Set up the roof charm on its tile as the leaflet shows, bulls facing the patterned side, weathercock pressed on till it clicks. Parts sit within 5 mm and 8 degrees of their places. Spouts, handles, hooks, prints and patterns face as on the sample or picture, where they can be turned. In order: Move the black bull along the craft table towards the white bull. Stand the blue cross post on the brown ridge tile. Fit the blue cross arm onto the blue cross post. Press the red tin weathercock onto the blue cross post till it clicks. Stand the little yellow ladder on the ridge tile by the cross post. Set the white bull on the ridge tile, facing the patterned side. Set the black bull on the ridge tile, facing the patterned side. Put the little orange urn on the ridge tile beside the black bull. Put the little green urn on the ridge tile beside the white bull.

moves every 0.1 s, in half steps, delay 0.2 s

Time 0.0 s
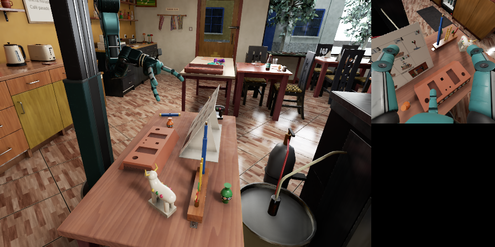C525 R478561470553561441415536461148t500416653i573542653m427542653e400560548

hold
R505500504497496502500t500506500i495497500m505497500
R514500508494492506500t500512500i490494500m510494500
R529500518487482510500t500511500i490494500m510494500
R544500528477470516500t500509500i491495500m509495500
R553502537470462520500t500506500i491495500m509495500
R556500542464458522500t500505500i491495500m509495500
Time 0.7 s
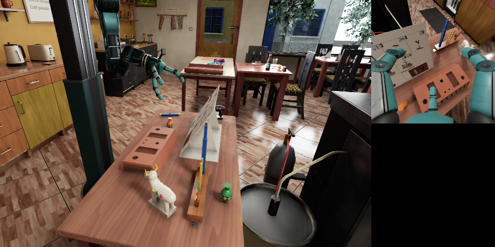C525 R483561474556559442419525447125t500429653i561535653m439535653e402560546

R555500545463456523500t500505500i491495500m509495500
R553498546460456523500t500507500i491495500m509495500
R549498546459456521500t500508500i492495500m508495500
R545498543459458521500t500508500i496498500m504498500
R543500543459458521500t500508500i497498500m503498500
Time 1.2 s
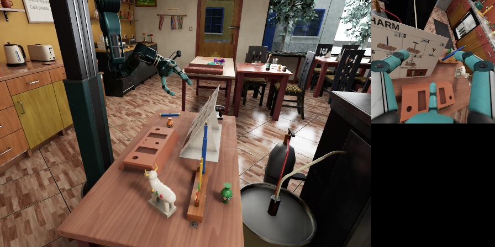C525 R498561486567552446445485418097t500439653i548527653m452527653e407560541

R542500541456458520500t500499500i495497500m505497500
R539500540455460518500t500509499i482490497m518490497
R539498540457460518500t500501500i500500499m500500499
R539498540455460518500i504502500m496502500
R538498538455460518500t500499500i509505501m491505501
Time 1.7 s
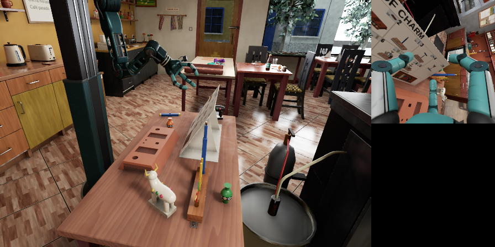C525 R509561497577544454484444419073t500449653i536521652m464521652e414559539

R535498538455460518500
R537498537455460518500
R538498538455460518500
R538498538456460520500
R536498539458460519500
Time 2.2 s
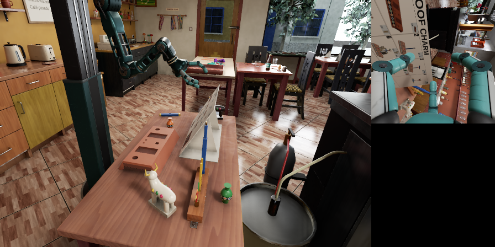C525 R519560507584541465518418446087t500448653i544526652m456526652e421558539

R537498541458460519500
R538498543456458520500
R536496544456458520500
R534494543457458522500
R534494543458458524500
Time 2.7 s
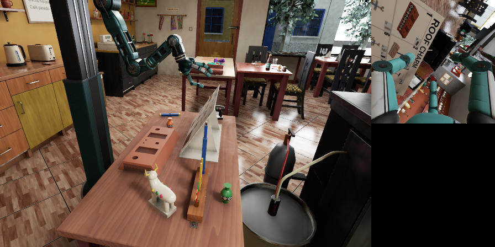C525 R529560518587546481546411495087t500448653i544526652m456526652e432554540

R532492544458460524500
R528490546460460523500
R527488547459458525500
R525488548460458527500
R521484550460460527500
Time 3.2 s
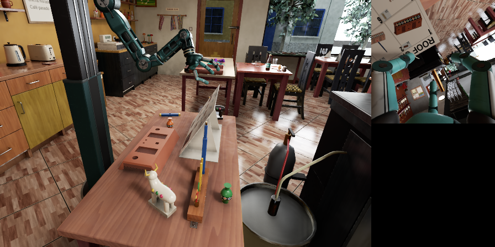C525 R537558532579561494555434551087t500448653i544526652m456526652e446547546

R520482551460460527500
R518480552461460529500
R515478554462460531500
R511476556462460531500
R511474556462460531500
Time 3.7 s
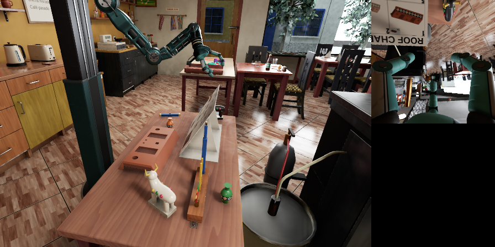C525 R542554544564576495543469585087t500448653i544526652m456526652e455540553

R510474559462460531500
R510474561462460531500
R508476558466462529500
R507476553467464528500
R505480541473472522500
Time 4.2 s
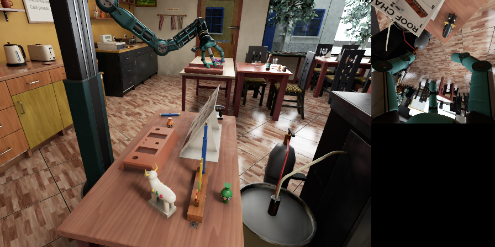C525 R544547561541590485508513599087t500448653i544526652m456526652e465527569

R503486526482482513500
R501494513491490505500
hold
R500500500
hold
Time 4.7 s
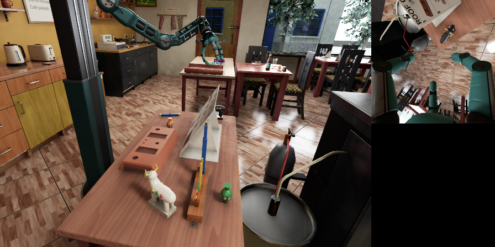C525 R544544567534591477490528595087t500448653i544526652m456526652e467522574

hold
R500504500
R500510500e502508499
R500520500e503520501
R500532500e503532501
R500540500e500538500
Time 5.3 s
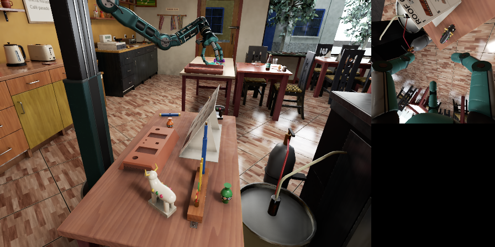C525 R545545567534591477490528596087t500448653i544526652m456526652e467523574

R500548500e499542498
R500548500e499542498
R500544500e500540500
R500536500e502538499
R500536500e502538499
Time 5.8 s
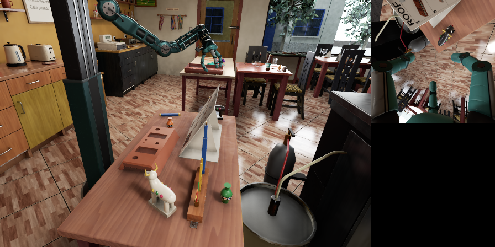C525 R545558567534591477490528596087t500448653i544526652m456526652e466535574

R500536500e502538499
R500540500e502540499
R500542500e500542500
R499542498e502540499
R499538498e502538499
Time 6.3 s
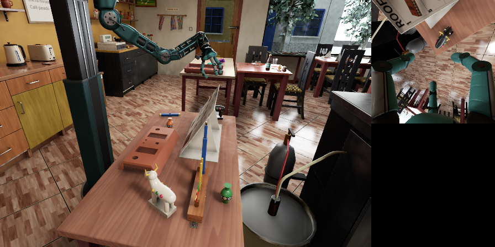C525 R545568567534591477490527596087t500448653i544526652m456526652e466546574

R500536500e503536501
R500536500e503536501
R500540500e500538500
R500538500e500538500
R500538500e503538501
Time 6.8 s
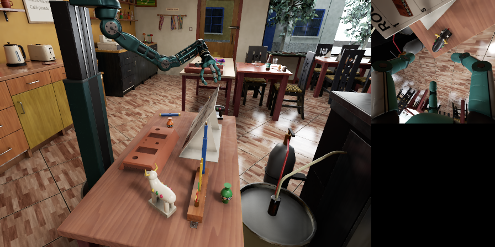C525 R545579567534591477490528596087t500448653i544526652m456526652e466556574

R500536500e503538501
R500540500e500540500
R500540500e500540500
R500540500e500540500
R500538500e502538499
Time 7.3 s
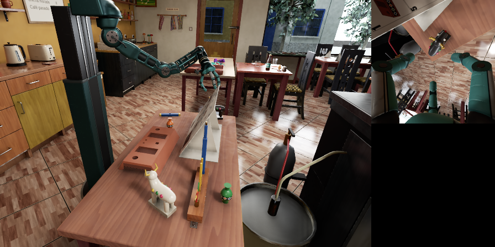C525 R545588567534591477490528596087t500448653i544526652m456526652e466564574

R500534500e503536501
R500526500e504534502
R500516500e503524501
hold
hold
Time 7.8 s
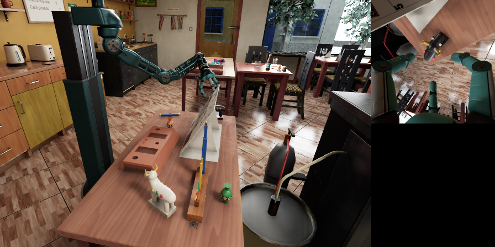C525 R545598567534591477490528596087t500448653i544526652m456526652e467576574

hold
hold
R502512496499500503500
R505524493
R513540490
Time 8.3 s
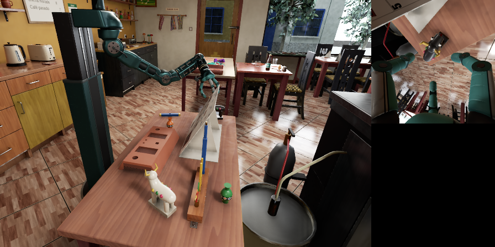C525 R545598567534591477490528596087t500448653i544526652m456526652e467575574

R516556491
R518564492
R518564492
R517556493
R513548495
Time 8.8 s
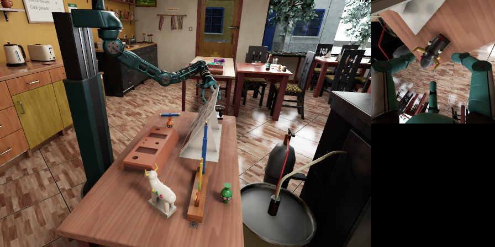C525 R549611565533592477490528596087t500448653i544526652m456526652e467576572

R510534497
R508522498
R503510498
hold
hold
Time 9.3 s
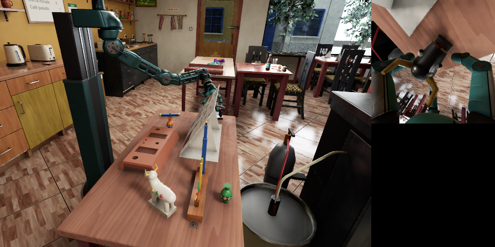C525 R551621564533592477490528596087t500448653i544526652m456526652e468575572

hold
Rt500505500i496498500m504498500
hold
Rt500505500i496498500m504498500
Rt500505500i496497500m504497500
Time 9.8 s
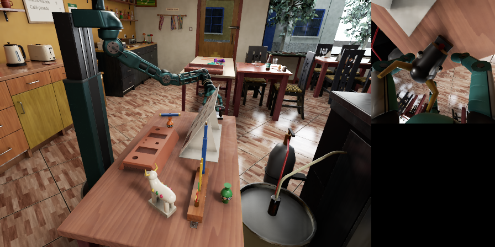C525 R551622563533592477490528596083t500450653i543525653m457525653e468575572

Rt500505500i496497500m504497500
Rt500505500i496497500m504497500
Rt500500499i496497500m504497500
Rt500499500i496497500m504497500
Ri495497500m505497500
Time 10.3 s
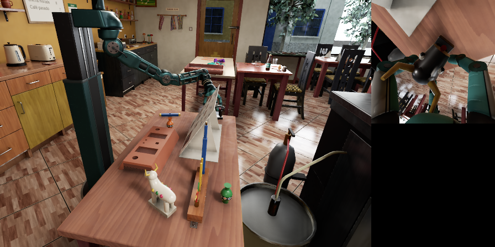C525 R551622563533592477490528596069t500457653i537521653m463521653e468575572

Ri495497500m505497500
Ri495497500m505497500
Ri495497500m505497500
Ri495497500m505497500
Ri499500500m505497500
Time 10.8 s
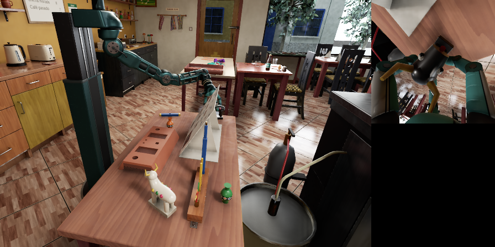C525 R551622563533592477490528596059t500455653i530517653m471517653e468575572

Rm505497500
Rm505497500
Rm505497500
Rt500505499i494497498m504497498
Rt500512498i486492495m511493495
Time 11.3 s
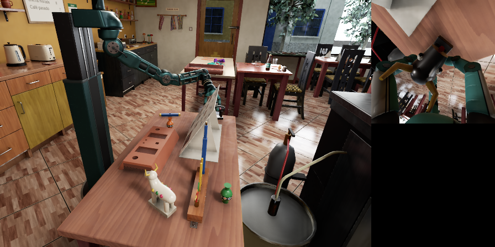C525 R551622563533592477490528596055t500455653i530517653m477513653e468575572

Rt500518495i480488491m518490490
Rt500519495i481489492m519489490
Ri488493495m517490491
Ri496497499m516490492
Ri497497499m515489492
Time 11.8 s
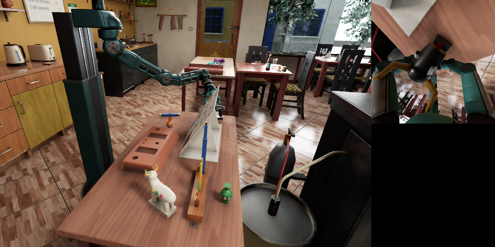C525 R551622563533592477490528596041t500456652i517510648m480511651e468575572

Ri496496499m515489492
R501492502i496496498m514488492
R500478500i496496498m514487492
R504456500500498500500i496495498m513487492
R511432499499496498500i497495498m513486492
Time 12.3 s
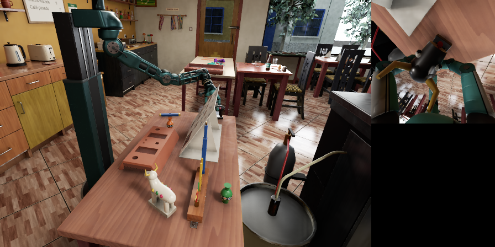C525 R552620564533592477490528596042t500456652i518510649m481511651e469575572

R519408496501494497500i497495498m513485492
R519396494502494495500i497495498m512485491
R520390491505496493500i497495498m512484491
R516388488507498492500i498495498m512484491
R514386488509504488500i498495498m512484491
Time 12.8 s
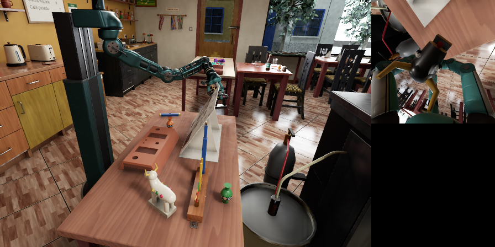C525 R555599563537591479486527595042t500456652i518510649m481511651e471570572

R508390486513508486500i499495498m511483491
R506388483516514484500i499495499m511483491
R506390478517518481500i500495499m511483491
R507394468516518479500i500495499m511482491
R508400454512518481500i500495499m511482491
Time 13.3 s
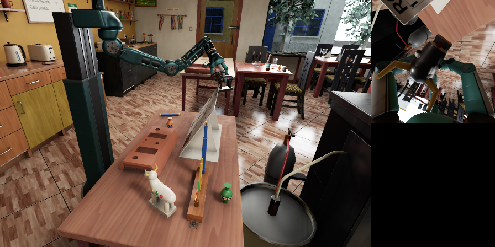C525 R559566558548587487498515599042t500456652i518510649m481511651e479556569

R510412441507518484500i501495499m511482491
R511432430499516489500i501495500m511483491
R508456433494512494500i501494500m511483491
R505474449495508496500i501494500m511483491
R502488471497504499500t499519495i502494499m511483491
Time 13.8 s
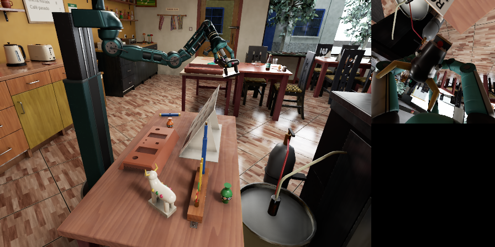C525 R561546544556581484514510599042t500456652i519511650m481511651e483546563

Rt499519495i502494499m511483491
Rt499519495i502494499m511483491
Rt499519495i503494500m511483491
R500500500499500498500t499519495i503493500m511483491
Rt499519495i503493500m511483491
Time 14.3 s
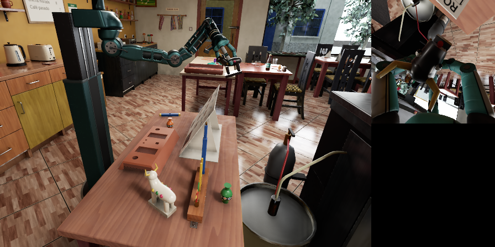C525 R562544539556580481516512598042t500456652i519511649m481511651e484544560

Rt499519495i503493500m511483491
Rt499519495i503493500m511483491 B500500498
Rt499519495i503493499m511484491 B500500494
Rt499519495i503492499m511484491 B500500486
Rt499519495i503493499m511484491 B500500478
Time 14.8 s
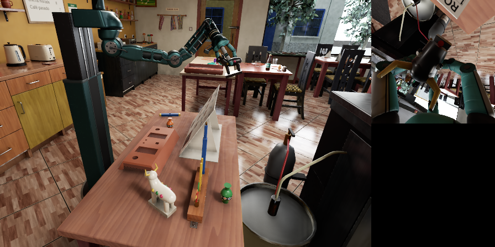C525 R562544538557580481517512598042t500456652i519511650m481511651e484544559

R498498497t499519495i503493500m511484491 B500500471
Rt499519495i503493500m511484491 B500500465
Rt499519495i503493500m511484492 B500500458
R499500498t499519495i503493500m511484492 B500500452
Rt499519495i503493500m511484492 B500500446
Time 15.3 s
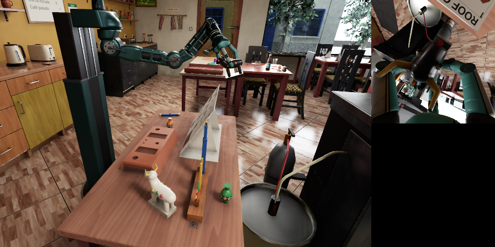C525 R559544517554580474528512595042t500456652i519511649m481511651e484544548

Rt499519495i503492500m511484492 B500500441
R500498497t499519495i503492500m511484492 B500500436
Rt499519495i503492500m511484492 B500500431
R499498499i503492500m511484492 B500500427
Rt499519495i503492499m511484492 B500500423
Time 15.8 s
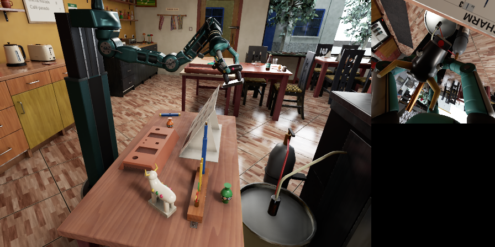C525 R550544482548580464546512588042t500456652i519511650m481511651e482544529

Rt499519495i503492499m511484492 B500500420
Rt499519495i503492499m511484492 B500500418
Rt499519495i503492500m511484492 B500500416
Rt499519495i503492500m511484492 B500500415
Rt499519495i503492500m511484492 B500500414
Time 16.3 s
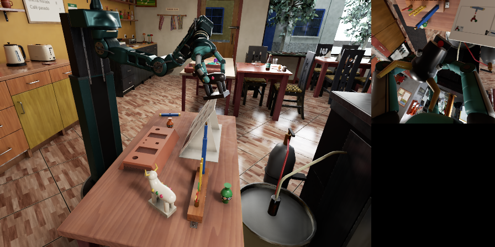C525 R519544431534580451572512569042t500456652i519511650m481511651e469544495

R498498499500502500500t499519495i503492499m511484492 B500500414
Rt499519495i503492499m511484492 B500500415
Rt499519495i503492499m511484492 B500500417
Rt499519495i503492500m511484492 B500500418
Rt499519495i503492500m511484492 B500500421
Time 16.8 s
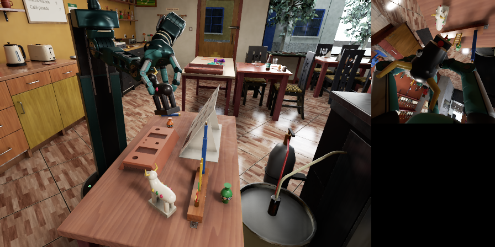C525 R480544397518580443589512545042t500456652i519511649m481511651e453544475

Rt499519495i503492500m511484492 B500500423
Rt499519495i503492499m511484492 B500500427
R500498502t499519495i503492499m511484492 B500500432
Rt499519495i503492499m511484492 B500500437
R502500502t499519495i503492500m511484492 B500500441
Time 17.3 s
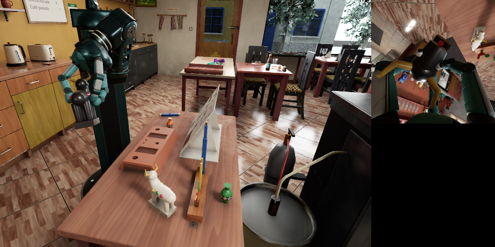C525 R433544375501580440598512518042t500456652i519511650m481511651e428544457

R502500501t499519495i503492500m511484492 B500500447
Rt499519495i503492500m511484492 B500500453
Rt499519495i503492499m511484492 B500500460
R503498501t499519495i503492499m511484492 B500500466
Ri503492500m511484492 B500500473
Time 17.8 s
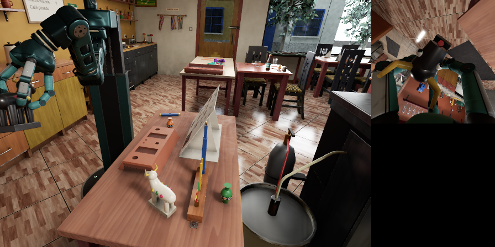C525 R397544368489580441599512498042t500456652i519511650m481511651e408544449

R503498501t499519495i503492500m511484492 B500500480
Rt499519495i503492500m511484492 B500500488
R503498501500498500500t499519495i503492499m511484492
Rt499519495i503492499m511484492 B502500504
R503500501t499519495i503492499m511484492 B506500516
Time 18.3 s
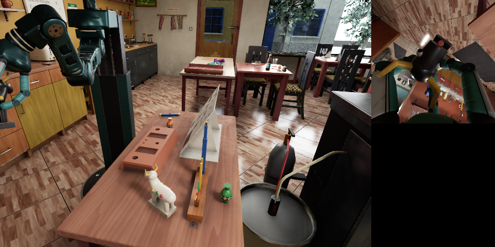C525 R383544367485580442599512490042t500456652i519511650m481511651e399544447

Rt499519495i503492500m511484492 B510500529
Rt499519495i503492500m511484492 B515501541
R506502498t499519495i503492500m511484492 B519501551
R506500500501500502500t499519495i503492499m511484492 B522501559
Rt499519495i503492499m511484492 B524501566
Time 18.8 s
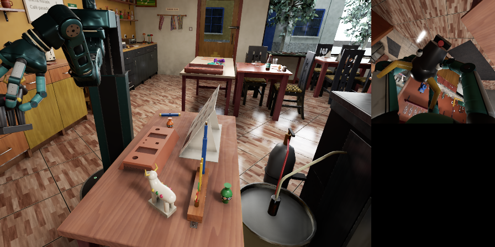C525 R401544363491580441599511500042t500456652i519511650m481511651e407544444

Rt499519495i503492499m511484492 B527502572
Rt499519495i503492500m511484492 B529502577
Rt499519495i503492500m511484492 B529502578
R502500500t499519495i503492500m511484492 B529502578
Ri503492500m511484492 B529502577
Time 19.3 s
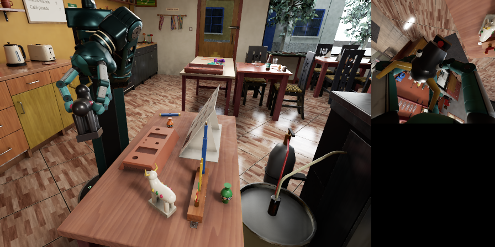C525 R456544362508580441595512529042t500456652i519511650m481511651e440544441

Rt499519495i503492499m511484492 B527502573
Rt499519495i503492499m511484492 B525502568
Rt499519495i503492499m511484492 B522502561
R498498502t499519495i503492500m511484492 B519501551
Rt499519495i503492500m511484492 B516501541
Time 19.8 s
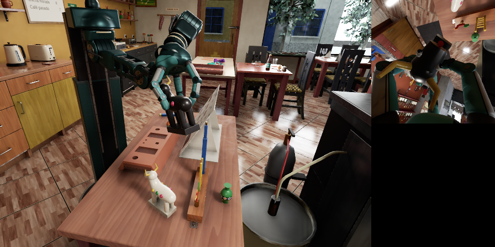C525 R505544374523580445584512553042t500456652i519511649m481511651e469544447

R496498499t499519495i503492500m511484492 B512501530
R496498499t499519495i503492499m511484492 B507501519
Rt499519495i503492499m511484492
R494496500t499519495i503492499m511484492
Rt499519495i503492500m511484492
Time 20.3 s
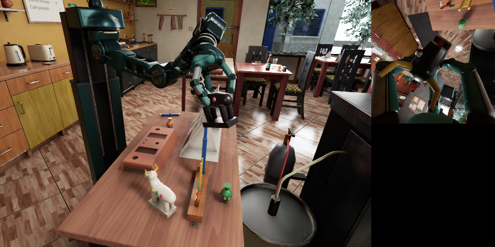C525 R522544382528580447578512561042t500456652i519511649m481511651e478544451

Rt499519495i503492500m511484492
Rt499519495i503492500m511484492
Ri503492500m511484492
Rt499519495i503492499m511484492
Rt499519495i503492499m511484492
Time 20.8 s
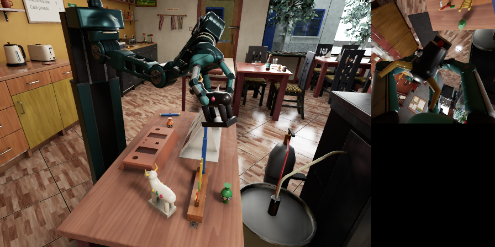C525 R521544382528580447579512561042t500456652i519511650m481511651e478544450

Rt499519495i503492499m511484492
Rt499519495i503492500m511484492
Rt499519495i503492500m511484492 E503500
Rt499519495i503492500m511484492 E519500
Rt499519495i503492499m511484492 E547499
Rt499519495i503492499m511484492 E581499
